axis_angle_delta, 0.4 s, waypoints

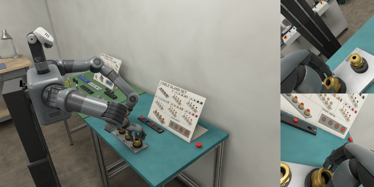R 465 -166 64, 0 0 -100, 97 -26 0, 42, tips 16 16 124, 26 74 125, 6 75 124, -13 42 56. L 428 12 63, 0 0 -100, 100 4 0, 27, tips 17 -25 124, 25 -68 125, 6 -68 124, -13 -42 57. Base. Camera 68 -1247 959, 34 82 -45, 90 -42 -9

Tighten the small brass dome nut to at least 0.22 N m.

right position: -0.1 0.0 0.0; rotation: 0.00 0.00 1.00 46.6; gripper: 4.9; thumb: 0.0 -0.3 0.0; index: 0.0 0.4 0.0; middle: 0.0 0.3 0.0; ring: 0.0 0.0 0.1
left position: -0.1 0.0 0.0; rotation: 0.00 0.00 1.00 46.2; gripper: 3.3; thumb: 0.0 0.3 0.0; index: 0.0 -0.3 0.0; middle: 0.0 -0.4 0.0; ring: 0.0 0.1 0.1
base: 0.0 0.0 0.0
